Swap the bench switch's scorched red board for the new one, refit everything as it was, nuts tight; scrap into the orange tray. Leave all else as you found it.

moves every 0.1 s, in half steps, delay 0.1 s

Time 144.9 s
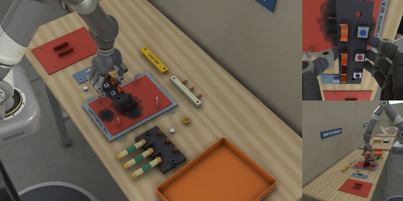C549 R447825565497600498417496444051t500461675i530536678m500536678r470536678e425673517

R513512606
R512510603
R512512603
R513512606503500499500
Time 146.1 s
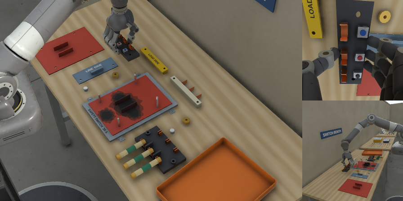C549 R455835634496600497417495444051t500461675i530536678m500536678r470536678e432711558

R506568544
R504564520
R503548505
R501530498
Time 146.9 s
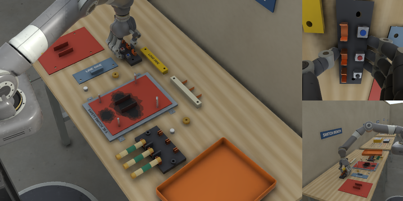C549 R456852641498600499417497444051t500461675i530536678m500536678r470535678e432726565

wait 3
Rt500517496i500490498m500490498r500490498
Rt500501500i500499500m500499500r500499500
R498496499t500499500i500501500m500501500r500501500
Rt500498500i500503500m500503500r500503500
R500496500t500497500i500504500m500504500r500504500
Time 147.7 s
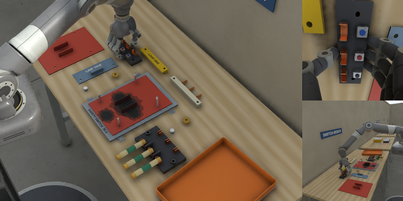C549 R455852641498600499417497444056t500458675i530538678m500537678r470537678e432725565

Rt500493500i500509500m500509500r500510500
Rt500493500r500508500
Rt500495500
hold
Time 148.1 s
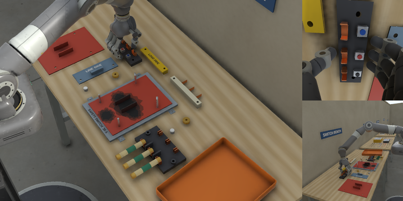C549 R456851641498600499417497444070t500452675i530545678m500545678r470546678e432725565

R501498498
R501488498
R501474498
R499452496500502500500
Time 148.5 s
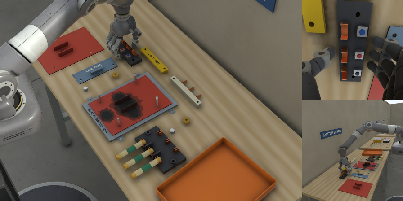C549 R456848640498600499417498444071t500451675i530546678m500546678r470546678e432723564

R498436487500506500500t500501500
R500436468500518500500t500506500i500497500m500497500r500497500
R503448448499528502500t500501500i500499500m500500501r500499500
R506466426500540500500t500508500i500496500m500496500r500495500
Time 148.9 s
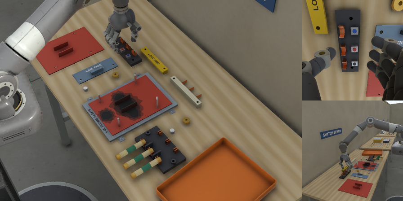C549 R456836634498600500411498455067t500454675i530545678m500545678r470545678e432710557

R506482409498550499500t500499500i500499500m500499500r500499500
R504488400498554499500r500501500
R505488398500554500500i500501500m500501500r500502500
R505488398499556502500r500501500e486442455
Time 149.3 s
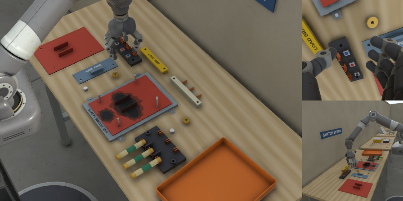C549 R457832612499600501400499494066t500454675i530544678m500544678r470544678e431695546

R505488398497556501500e482448458
R506488401498554499500e485452457
R504488400498554499500e484456459
R505488398498556499500e482458460
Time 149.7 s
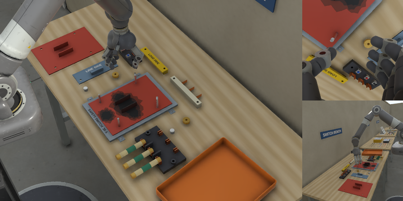C549 R459829590500600501407499537067t500454675i530544678m500544678r470544678e427683536

R505490398500554500500e482462460
R506490401499552502500
R506492407497552501500
R505508422498544499500
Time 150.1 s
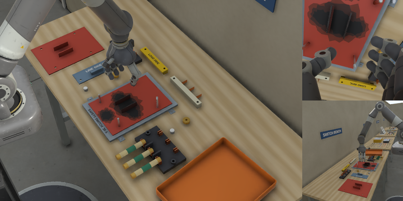C549 R460827568500600501430499571067t500454675i530544678m500544678r470544678e423676527

R503528440498532499500
R500556462497520501500
R500576481497510501500
R501572492500504500500
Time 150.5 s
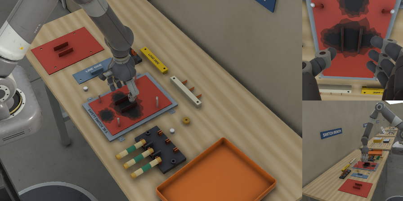C549 R460839559499600500444500583067t500454675i530544678m500544678r470544678e429681529

R501556498
R500538500
R500524500t500504500i500496500m500496500r500496500
R500512500t500512500i500488500m500488500r500488500
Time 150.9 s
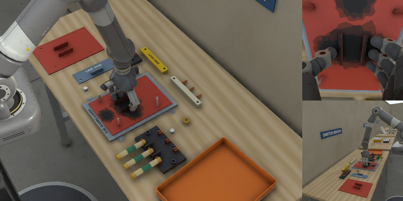C549 R461849558500600500444500583065t500455676i530543678m500543678r470543678e433688532

R498504499m500488500r500488500
R498502499t500512500i500488500m500488500r500488500
Rt500500501i500501500m500500499r500500499
R500502500t500515496i500494498m500493498r500494498
Rt500531489i500486496m500486496r500486496
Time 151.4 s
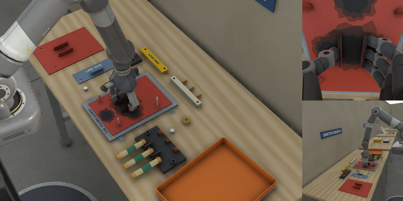C549 R461849558500600500444500583049t500462676i530535678m500535678r470535678e434688533

Rt500542482i500478494m500479494r500479494
R500502500500500500500t500540483i500479494m500479494r500479494
Rt500540483i500477494m500477494r500477494
hold
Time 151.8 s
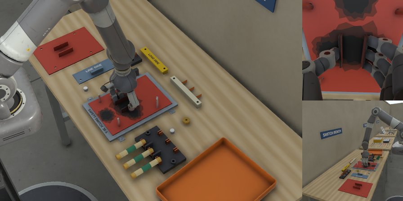C549 R461849558500600500444499583047t500464675i530534678m500534678r470534677e434688533

R500500500
R500492500
R502484501
R502474501
R500468500
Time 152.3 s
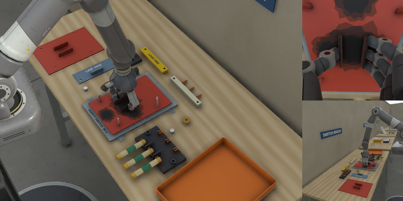C549 R461847558500600500444500583047t500464675i530534678m500534678r470534678e432686532

R500466500
R500466500
R500468500
R502470501
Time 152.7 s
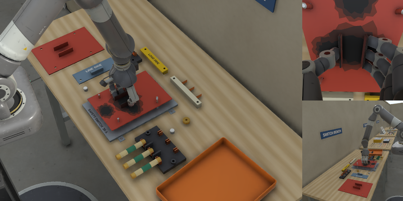C549 R461839558500600500444500583047t500464675i530534678m500534678r470534678e429681529

R500470500
R500470500
R500470500
R500470500
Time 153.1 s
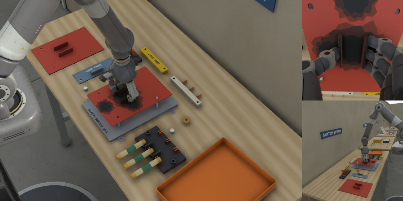C549 R461834559500600500444500583047t500464675i530534678m500534678r470534678e426677526

R498474499
R500478500
hold
R500494500
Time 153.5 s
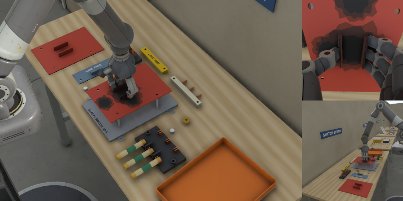C549 R461829559500600500444500583047t500464675i530534678m500534678r470534678e424675524

hold
hold
R500486500
R503470499
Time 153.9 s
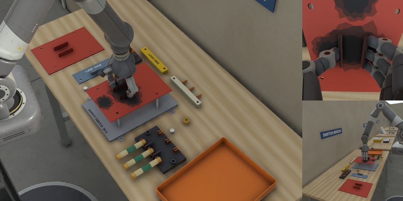C549 R461828559500600500444500583047t500464675i530534678m500534678r470534678e423674524

R507450492
R513438479
R531450460500498500500
R545474441e500492468
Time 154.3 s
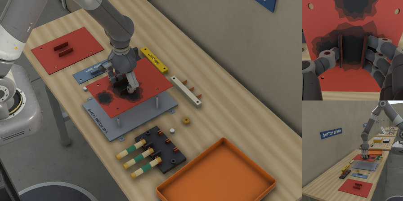C549 R464817554500600500443500582047t500464675i530534678m500534678r470534678e418669517

R556496428500498500500
R561510419
R562516416500498500500
R564516416
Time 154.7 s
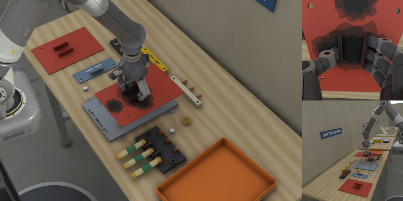C549 R476818539500600500442500582047t500464675i530534678m500534678r470534678e425671509

R564516416501498498500
R562516417501498498500
R562516417501498498500
R562516416501498498500
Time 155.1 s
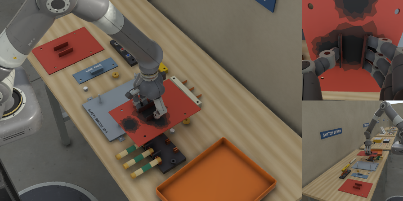C549 R490823521500600501441499581047t500464675i530534678m500534678r470534678e433677499

R562516416500498500500
R562514416500498500500
R564514418499496497500
R562516417
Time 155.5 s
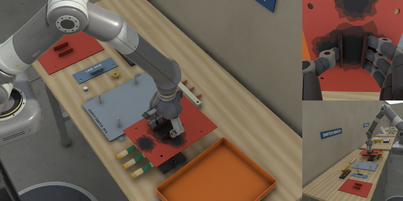C549 R505827502499600501439499579047t500464675i530534678m500534678r470534678e441685489

R562516417501498498500
R564516416
R564516416501498498500e529550465
R562516417e530554468
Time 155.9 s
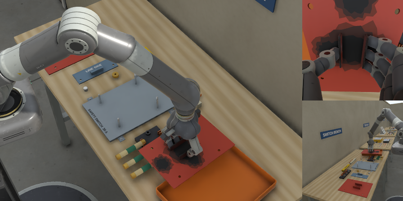C549 R519831483499600501438498578047t500464675i530534678m500534678r470534678e448696479

R562514417499498497500
R562514417499498497500
R557514424501498498500
R550512434501498498500
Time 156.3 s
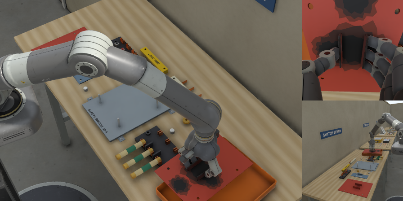C549 R533835465499600501436498577047t500464675i530534678m500534678r470534678e454710471

R537506453499498497500
R522502474
R510498491
hold
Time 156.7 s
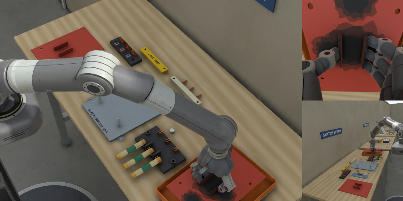C549 R540837456499600501435498576047t500464675i530534678m500534678r470534678e456718468

R500496500
hold
R500498500
R500506500
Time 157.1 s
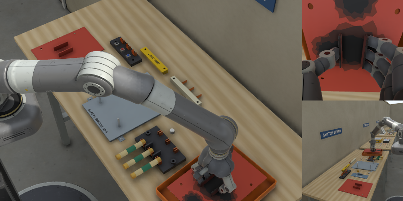C549 R540837456500600501435499576047t500464675i530534678m500534678r470534678e456717468

R500516500
R497534501
R497546501
R500542500500498500500
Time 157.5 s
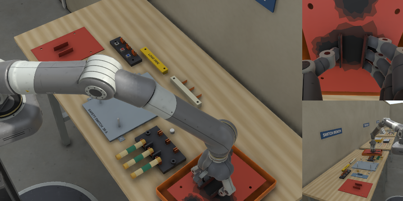C549 R540845456500600501436499576047t500464675i530534678m500534678r470534678e458722468

R500530500
R500518500
R499510502
R500502500
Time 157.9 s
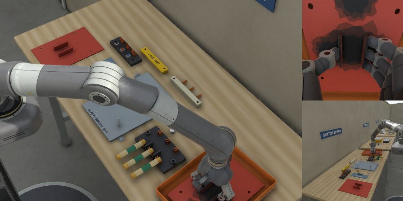C549 R540850456500600501435499576047t500464675i530534678m500534678r470534678e459727468

hold
hold
R500498500t500521494i500488497m500488497r500488497
Rt500499500i500499500m500499500r500499500
Rt500498500i500501500m500501500r500501500
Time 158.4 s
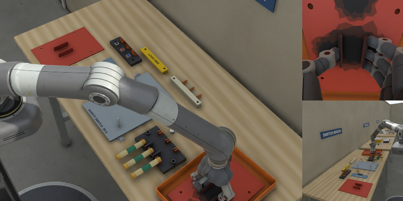C549 R540850456500600501435499576049t500463675i530535678m500535678r470535678e459727468

R500496500t500498500i500503500m500503500r500503500
Rt500498500i500504500m500504500r500504500
Rt500493500i500509500m500509500r500509500
Rt500492500
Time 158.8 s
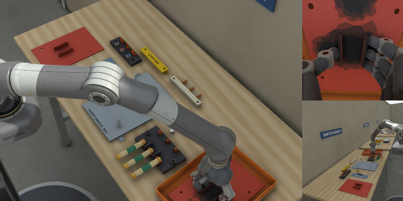C549 R540850456500600501435499576057t500459675i530539678m500539678r470539678e459726468

Rt500494500
Ri500502500m500502500r500502500
R500498500
R500488500
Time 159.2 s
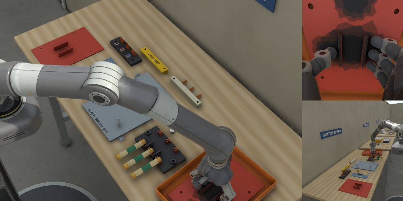C549 R540850456500600501435499576067t500453675i530544678m500544678r470544678e459726468

R497472501
R494450504
R489434513
R475438531
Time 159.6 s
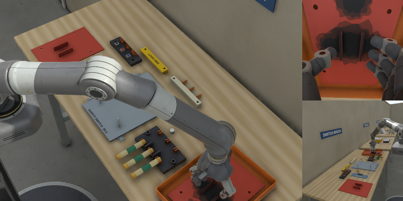C549 R538838458500600501435499576068t500453675i530544678m500544678r470544678e456718468

R459454552
R447476569501502503500
R438494578
R434502581499502502500
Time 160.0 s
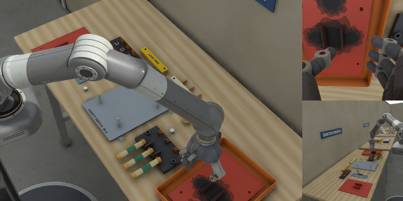C549 R528834471500600502436499576068t500453675i530544678m500544678r470544678e451703474

R433502581
R432502583
R434504583500502500500
R434504581
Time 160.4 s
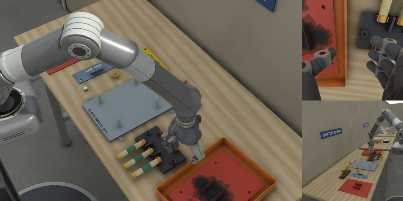C549 R513834490500600501437500577068t500453675i530544678m500544678r470544678e446692483

R434504581
R434502581
R434502581501502503500e482474553
R434504581
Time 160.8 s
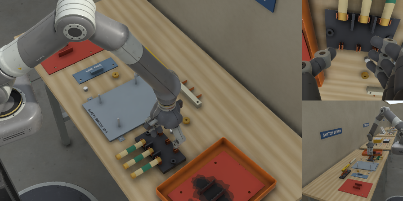C549 R498835508500600501437499578068t500453675i530544678m500544678r470544678e442686494

R434504583
R434504581500502500500
R433504581
R433502581
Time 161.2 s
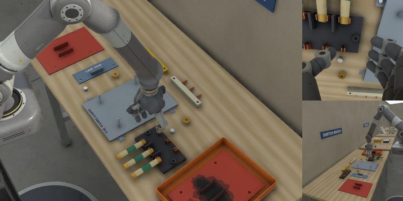C549 R483836526500600501438500579068t500453675i530544678m500544678r470544678e437681506

R434502581
R434504581500502500500
R434504581
R434504583
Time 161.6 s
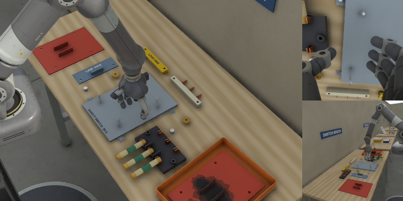C549 R468837544500600500439500579068t500453675i530544678m500544678r470544678e431679520

R434504583
R433502581501502503500
R434502581
R434504581500502500500e457502564
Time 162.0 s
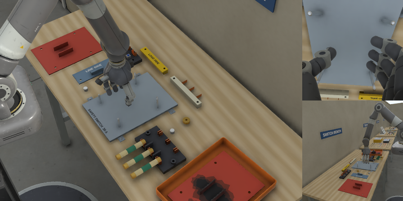C549 R451838564500600501440499580068t500453675i530544678m500544678r470544678e424679532

R434504581
R434502581
R434502581
R433504581
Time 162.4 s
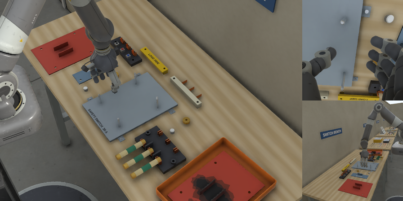C549 R438838580500600500441500580068t500453675i530544678m500544678r470544678e413680546

R433504581500502500500
R434504581
R434504581
R433504581502502501500
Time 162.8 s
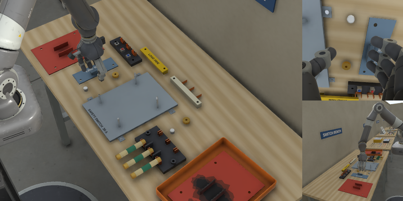C549 R423839598500600500442500581068t500453675i530544678m500544678r470544678e403683557

R433504581e452518543
R434502581e450520542
R434502581500500500500
R434502581500502500500
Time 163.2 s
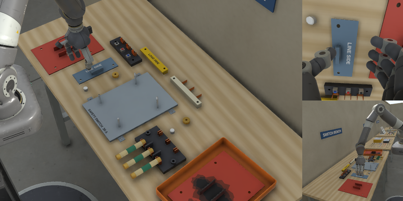C549 R406840619500600500443500582068t500453675i530544678m500544678r470544678e392687566

R435504579
R434504581
R435504579
R440502572502502501500
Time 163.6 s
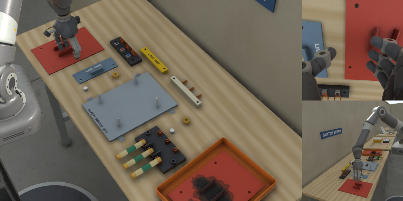C549 R393841634500600500443501582068t500453675i530544678m500544678r470544678e383695574

R447502564
R461502546
R478502526
R492500512
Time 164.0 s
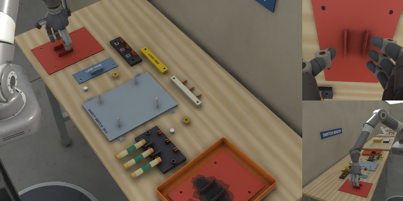C549 R384842645500600500444500583068t500453675i530544678m500544678r470544678e377700578

hold
R500498500500500500500
hold
hold
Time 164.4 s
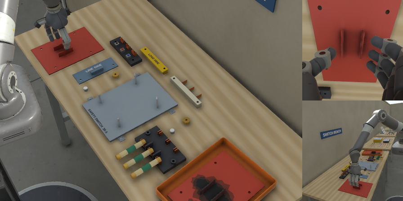C549 R384841646500600500444500583068t500453675i530544678m500544678r470544678e377700578

R501510498
R501522498
R500534500
R500538500
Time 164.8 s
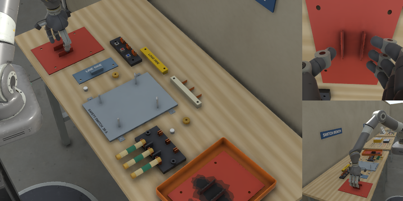C549 R384846645500600500444500583068t500453675i530544678m500544678r470544678e377703580

R500532500
R500520500t500504500i500496500m500496500r500496500
R500510500t500512500i500488500m500488500r500488500
R500504500r500488500
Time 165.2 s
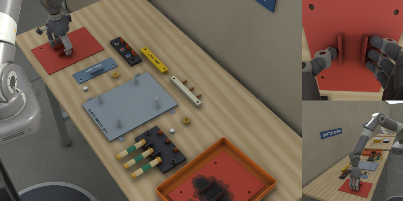C549 R384851646500600500444500583056t500459675i530538678m500538678r470538678e378707582

R500502500t500511500i500488500m500488500r500488500
R500502500t500500501i500501500m500501500r500501500
Rt500515496i500494498m500494498r500494498
Rt500531490i500486496m500486496r500486496
Rt500541483i500479494m500479494r500479494
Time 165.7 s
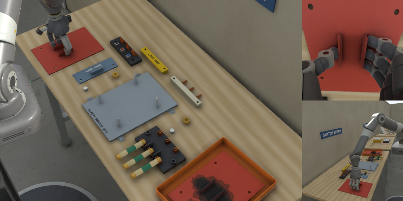C549 R384851646500600500444500583049t500462675i530534678m500534678r470534678e378707582

hold
Rt500541483i500477494m500477494r500477494
hold
R501498498
R501488498
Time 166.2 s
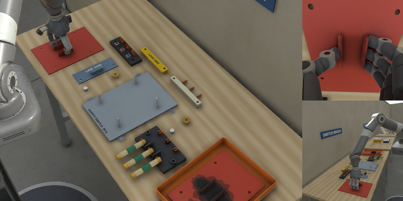C549 R384852646500600500444500583047t500463675i530534678m500534678r470534678e378707582

R503474499
R507450492e494464481
R517430480e500446470
R533430458e513438460
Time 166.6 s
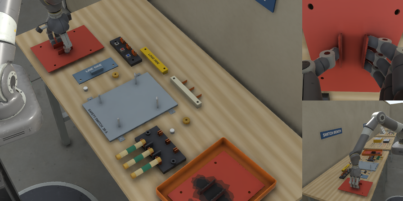C549 R386842643500600500444500583047t500464675i530534678m500534678r470534678e378699578

R552446441e526440456
R564464429e534450457
R566474423e538456458
R567478421e538460458
